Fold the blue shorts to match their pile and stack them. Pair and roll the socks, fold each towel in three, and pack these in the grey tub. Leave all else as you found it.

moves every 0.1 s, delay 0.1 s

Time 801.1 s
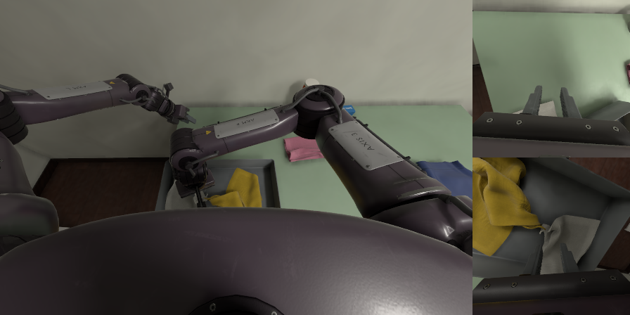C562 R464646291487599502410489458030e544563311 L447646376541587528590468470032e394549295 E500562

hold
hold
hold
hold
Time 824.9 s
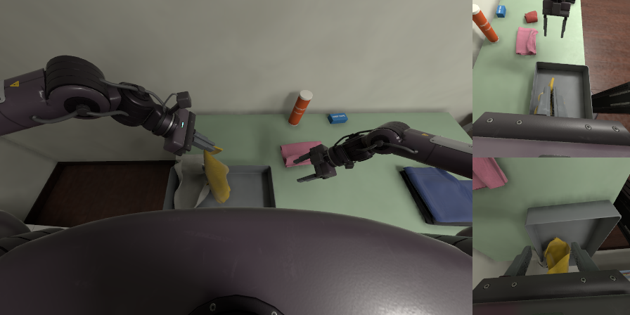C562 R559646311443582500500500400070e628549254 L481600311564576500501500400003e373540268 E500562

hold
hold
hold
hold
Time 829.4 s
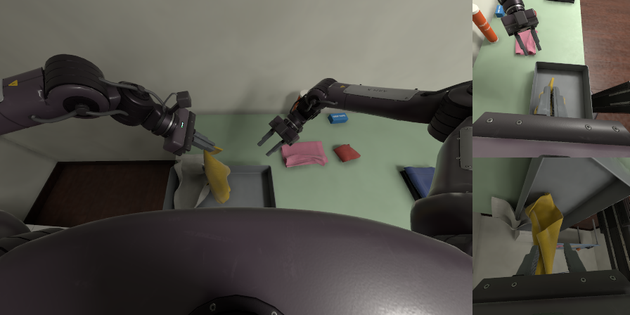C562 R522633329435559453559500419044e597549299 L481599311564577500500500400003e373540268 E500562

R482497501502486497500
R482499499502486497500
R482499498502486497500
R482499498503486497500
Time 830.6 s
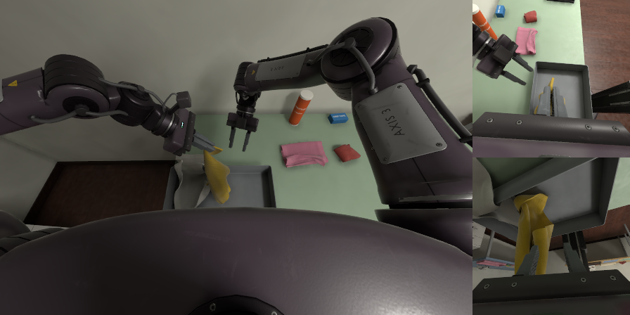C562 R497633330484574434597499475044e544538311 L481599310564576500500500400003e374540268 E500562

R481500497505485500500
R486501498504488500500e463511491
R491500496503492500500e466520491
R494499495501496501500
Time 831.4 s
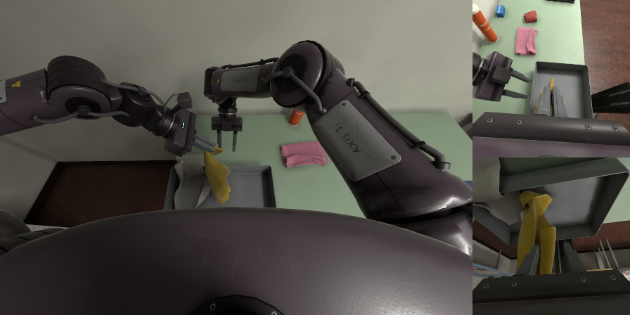C562 R489634329496577437600500495044e528542307 L481600310564576500500500400003e374540268 E500562

hold
hold
hold
hold
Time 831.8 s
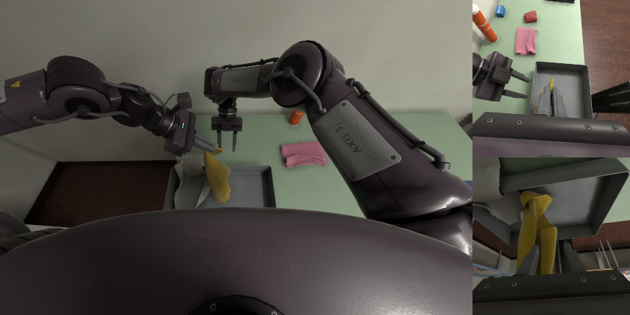C562 R489634329496577437600500494044e528542307 L481600310565576500500500400003e374540268 E500562

hold
hold
hold
hold
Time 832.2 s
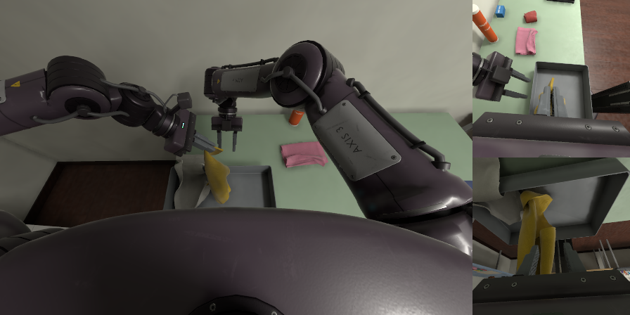C562 R489634329496577437600500494044e528542307 L481600310564576500500500400003e374540268 E500562

hold
hold
R501503497501500500503
R500507495501499499500
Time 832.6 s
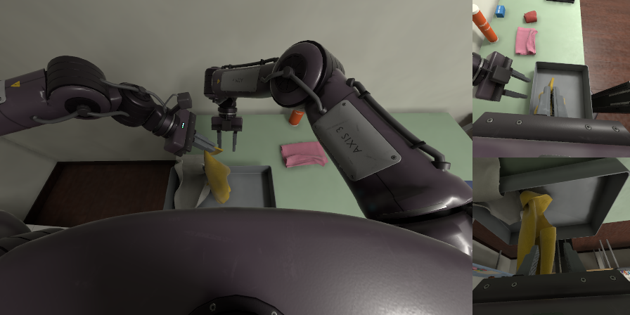C562 R489635329496578437600500495044e528543307 L481600310564576500500500400003e374540268 E500562

R499510492
R498511489
R498512488501500500500
R500512488
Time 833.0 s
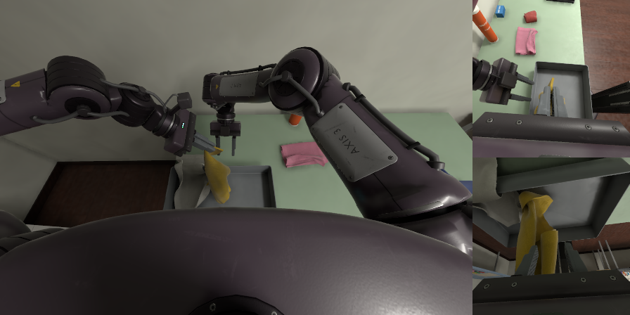C562 R488640325498578438600499496047e528545308 L481600310565576500500500400003e374540268 E500562

R501512488501500500500
R501512488
R500512488501500500500
R501512488
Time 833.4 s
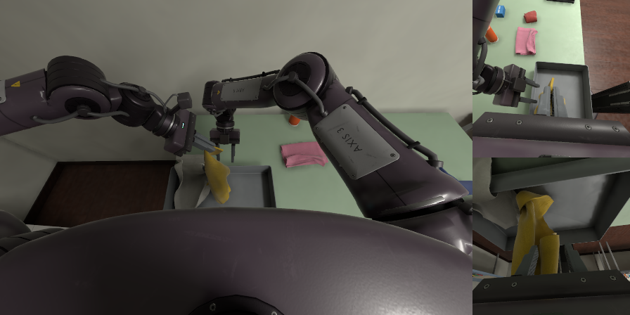C562 R487646321498579439600499496047e531548309 L481600310564576500500500400003e374540268 E500562

R501512488501500500500
R501512488
R502509491501500500500
R501506493
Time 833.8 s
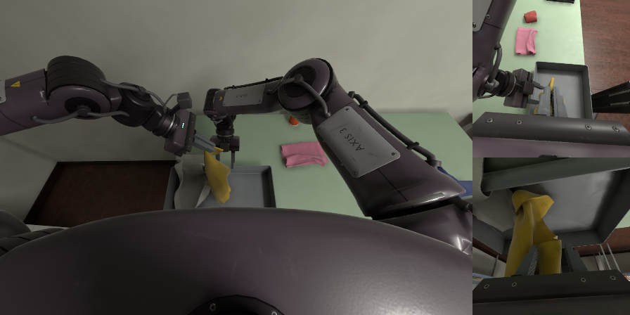C562 R487651317498580440600499496047e533551309 L481600311564576500500500400003e374540268 E500562

hold
hold
R502499498
hold
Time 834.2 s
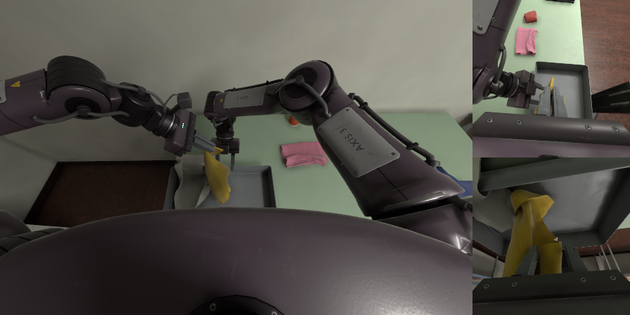C562 R487652316498580440600499496047e534552309 L481600311565576500500500400003e374540268 E500562

hold
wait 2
R502499498
R503499498
hold
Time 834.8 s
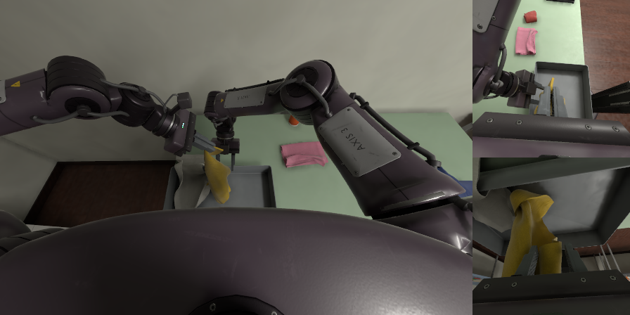C562 R488652316498580440600499496047e534551310 L481600311565576500500500400003e374540268 E500562

hold
hold
hold
R500500497501500501500
R500500495
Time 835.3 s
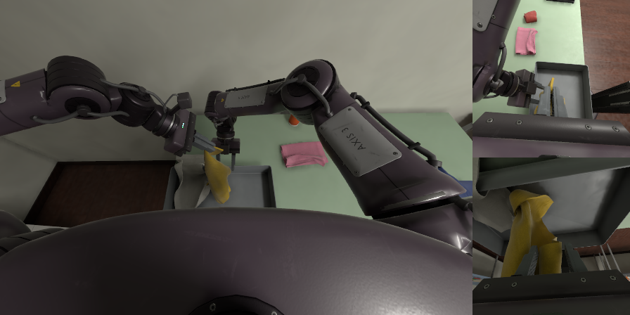C562 R488652316498580440600500496047e535551310 L481600311565576500500500400003e374540268 E500562

R500500495
R500500495500501501500
R500500496
hold
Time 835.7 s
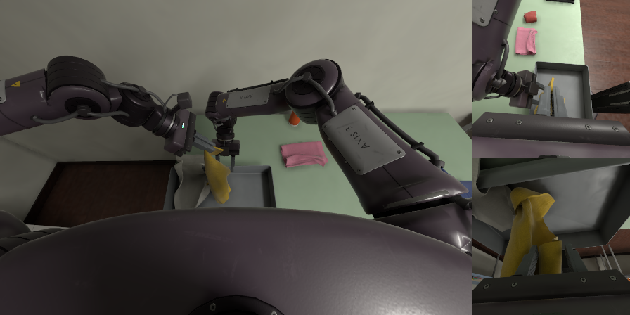C562 R487652315496580440600501495047e537552310 L481600311564576500500500400003e374540268 E500562

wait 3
R501499498500500500460
R501499498500500500460
R502499499500500500460
hold
R501500498500500500460
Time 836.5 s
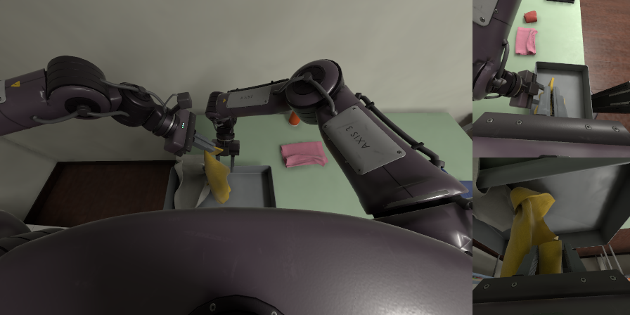C562 R487652315496580440600501495030e537552310 L481600311564576500500500400003e374540268 E500562

R501500498500500500490
R501499498500500500492
R502499499500500500495
hold
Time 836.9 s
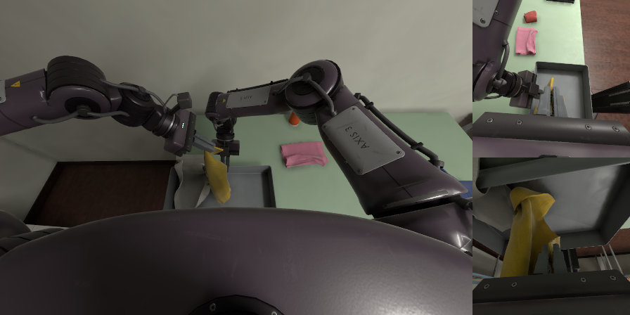C562 R487652315497580440600500495019e536552310 L481600311564576500500500400003e374540268 E500562

R501499498
hold
hold
hold
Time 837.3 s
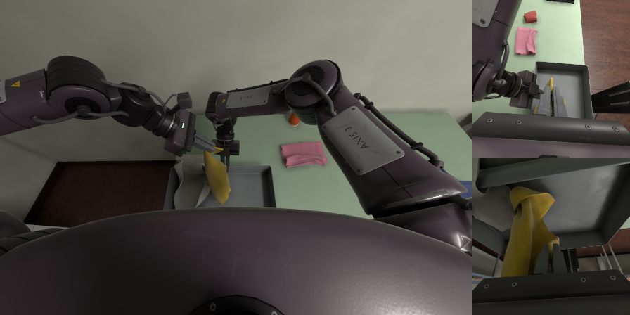C562 R487652314497580440600500495006e536552310 L481600311564576500500500400003e374540268 E500562

hold
hold
hold
hold
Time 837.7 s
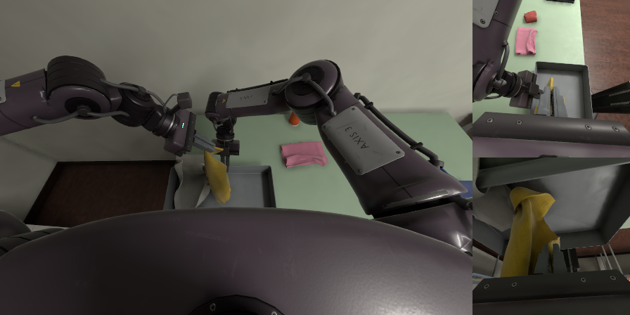C562 R487652314497580440600500495006e536552310 L481600311564576500500500400003e374540268 E500562

hold
hold
hold
hold
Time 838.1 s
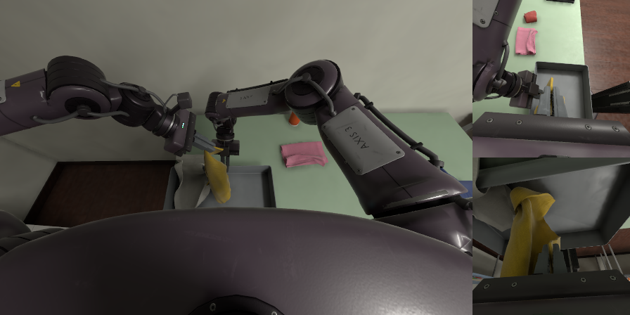C562 R487652314497580440600500495006e536552310 L481600311564576500500500400003e374540268 E500562

hold
hold
hold
hold
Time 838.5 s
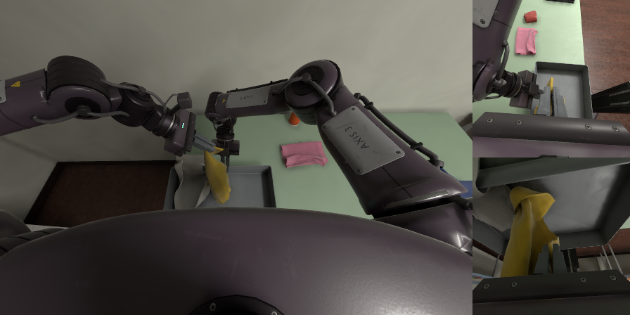C562 R487652314497580440600500495006e536552310 L481600311564576500500500400003e374540268 E500562

hold
hold
hold
R506499499500504500500 L501500499498497501500
R510498500500508500500 L501500499495493502500
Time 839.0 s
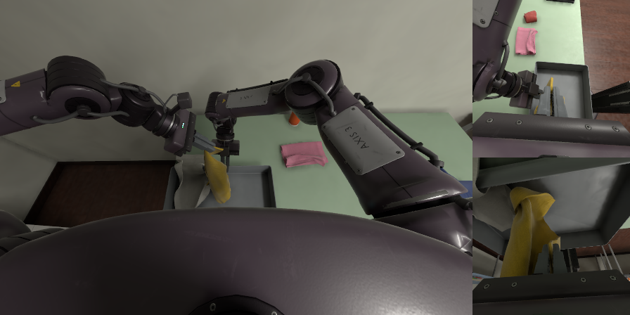C562 R487652314496580440600500494006e538552311 L481600311564577500501499400003e374540268 E500562

R514496500500511501500 L501501498493489502500
R517495500500514501500 L501502498491486503500
R517495500500515501500 L501502498490485503500
R516495500500515501500 L501502498490485503500
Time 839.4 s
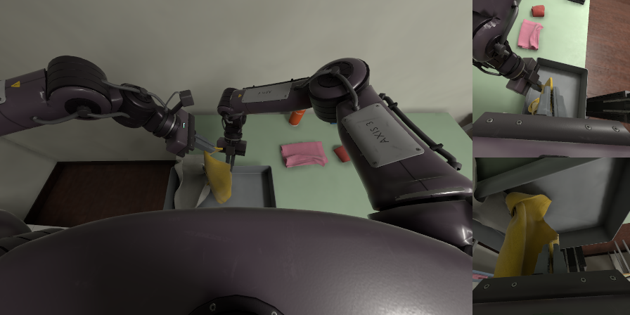C562 R493651315485580442597501476005e555553312 L481601311561579502519488403003e375539269 E500562

R515494501501515501500 L500502498490485503500
R515494501501515501500 L499502498491485503500
R515494500500514500500 L500501499491485502500
R515494499500513500500 L501502499491486502500e505495507
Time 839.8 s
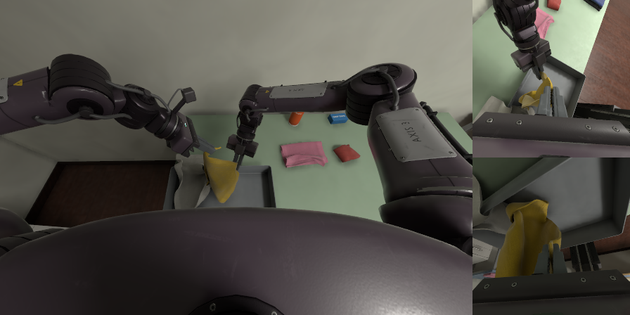C562 R499649316472580447589502455005e573554310 L480602310557582504541476412003e375539271 E500562

R514494500501513500500 L501502499491486502500
R514495500501513499500 L501502499492486502500
R514494499500512499500 L500502498492487502500
R513494499500511499500 L500502498492487501500
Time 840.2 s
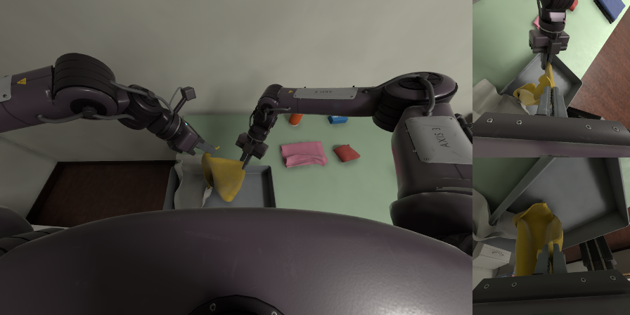C562 R505646316463581455579502439005e586555305 L480603310554584505559466427003e376538273 E500562

R512494499500510498500 L500502499492487501500
R511494499500510498500 L500503499492487501500
R511493499500510497500 L500503499492487500500
R511493498500510497500 L501502499492486500500
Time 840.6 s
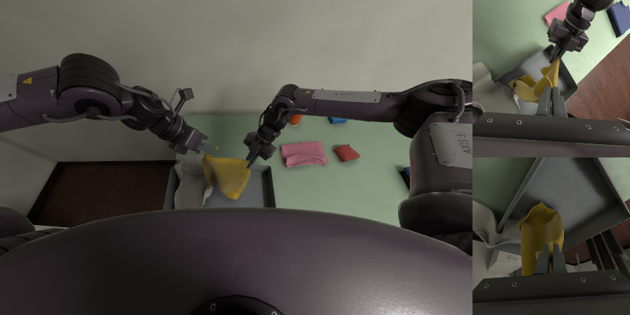C562 R510644317459582461569500427005e594554301 L480605310552585505572459445003e377538274 E500562

R511493498501509497500 L501502499492486501500
R511493498501509497500 L501502498492486501500
R511493498501509497500 L501503498492486501500
R510493498501509497500 L501503498492486501500
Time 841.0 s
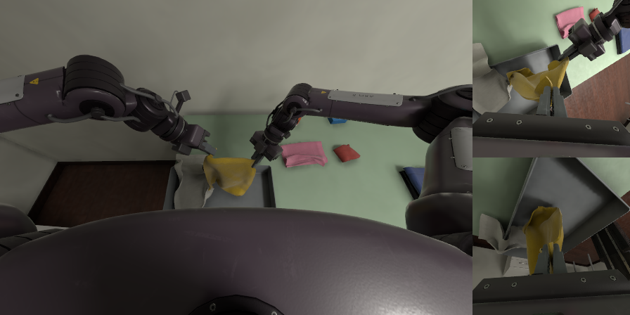C562 R515641316458585468558497418005e601553296 L480606310550586505582454467003e378539276 E500562

R509492498501509497500 L500503499492485502500e504496507
R509492497501509497500 L500503499493485502500
R510492497502509497500 L501503499493485502500
R509492497502509497500 L501503498492485502500
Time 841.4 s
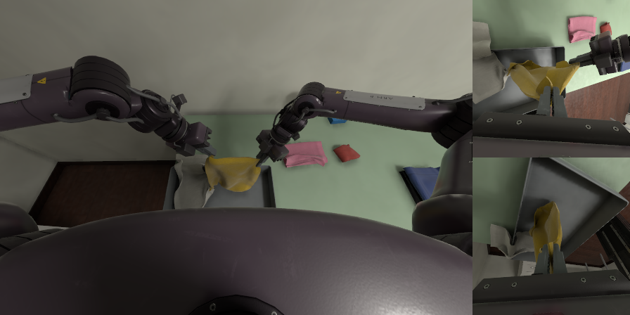C562 R519638315458587475546497411005e607552291 L480608310547588506588454491003e380538279 E500562

R508492496502509497500 L501503499492484502500
R508492496502508497500 L501503499492484502500
R508492496502508497500 L501503499492484502500
R508491496502508497500 L501503499492484502500
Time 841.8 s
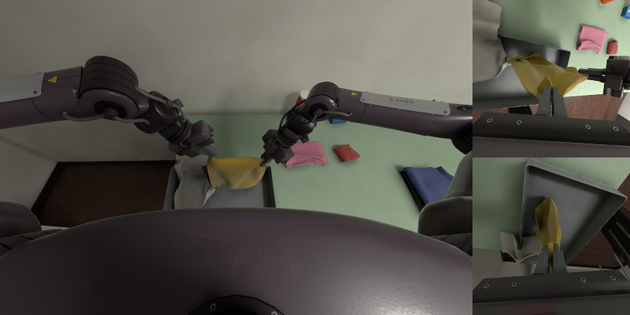C562 R522634314459590483534498406005e611551286 L481609311543590506588457518003e382538282 E500562

R507491496503508497500 L501503499493484502500
R506491496503507497500 L501503498493484502500
R505493496502505497500 L500502498494487502500e506496507
R503495497501504498500 L500501499496492502500
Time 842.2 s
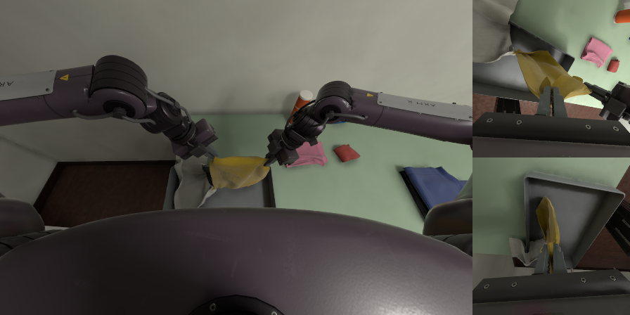C562 R525631313462592491524500403005e614549283 L481611310538592506582463543003e384537286 E500562

L500500499498496501500
L500500499
hold
hold
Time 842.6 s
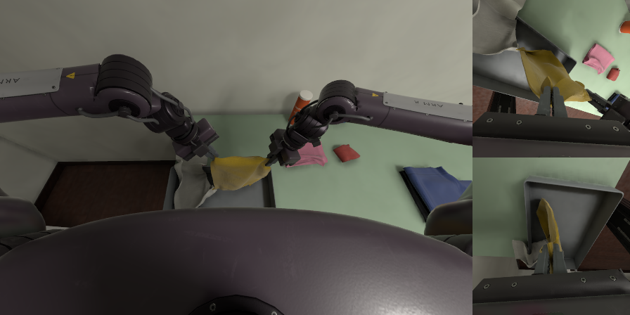C562 R526630313463593492521500402005e614549282 L481611310537593505580465549003e385537286 E500562

R500499498
hold
hold
hold
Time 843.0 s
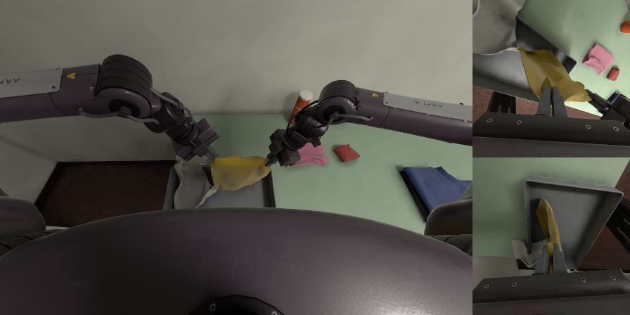C562 R526630313463593492521500402005e615549282 L481611310537593505580465549003e385537286 E500562

hold
hold
R501498499500501499500 L500500499499496500500
R501496498500502498500 L500501498498493501500
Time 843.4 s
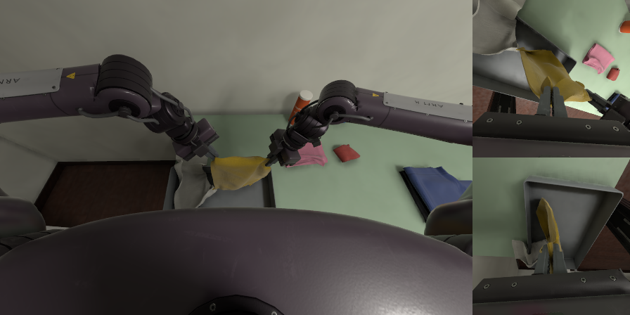C562 R526630313463593492521500402005e615549282 L481611311537593505580465549003e385537286 E500562

R502494497501503498500 L501501498496490501500
R503493497501503497500 L501501498495487502500
R503492498500503497500 L501502498495485502500
R503492498500503497500 L501502498495485502500
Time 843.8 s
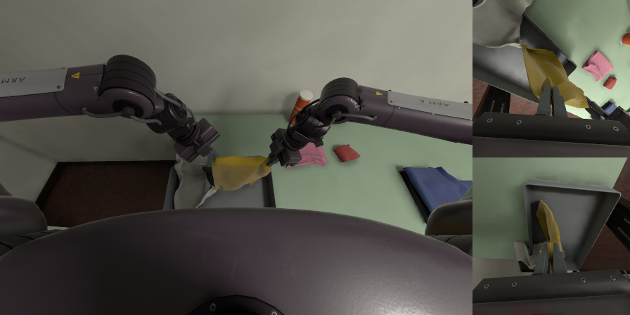C562 R527628312467594494517500402005e615547283 L482612310534594506571471564003e387537289 E500562

R503492497500504497500 L501502499495485502500
R503492497501504497500 L501502499495485502500
R503492497501503497500 L501501498495485502500
R503492497500503497500 L501501498495485502500
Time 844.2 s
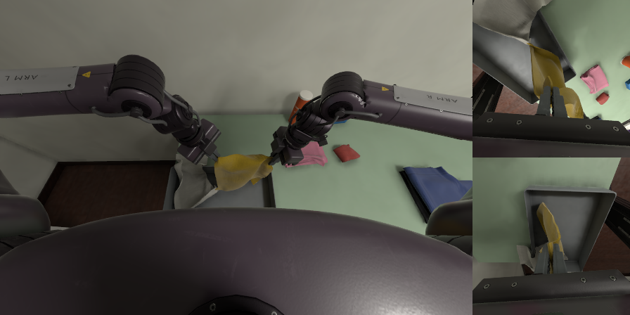C562 R529624311471596497513500401005e615546282 L482613310530595506555478581003e391537292 E500562

R503492497500503497500 L501502498495485502500e508497507
R502492498500503497500 L501502499495485501500
R502492498500503496500 L501501499495485501500
R503492497500503496500e497491504 L500502498494485502500
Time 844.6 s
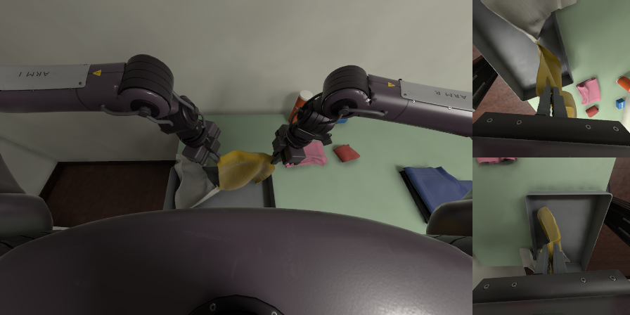C562 R530621311475597498508500400005e613544284 L483614310526596505535486592003e393536295 E500562

R503492497500504497500e498490502 L500502498495486502500
R503492497501504497500e497491502 L501501498495486502500
R503492497501503497500e497490502 L502501498495485502500
R503493497500503497500e498489502 L501502498495486501500
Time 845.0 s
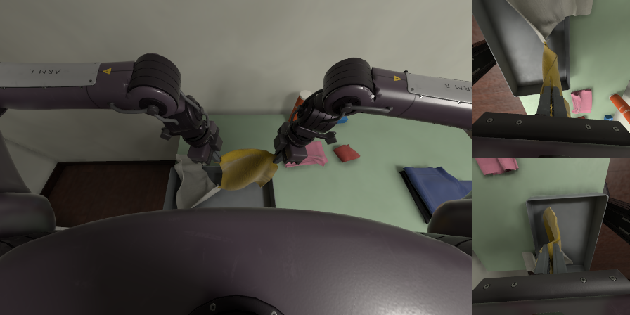C562 R531618310480598500503500400005e613539284 L483615310523597502514494599003e396536297 E500562

R502494498500503498500e496490502 L500501498496489501500
R500496498e497492501 L500501499497493501500
R500497498500501499500
L500500498500499500500
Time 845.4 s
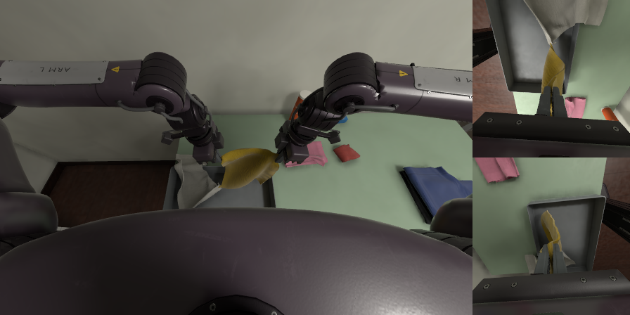C562 R532616310483598500500500400005e612535284 L484616310521598500500500600003e398537298 E500562

hold
hold
hold
L499499499
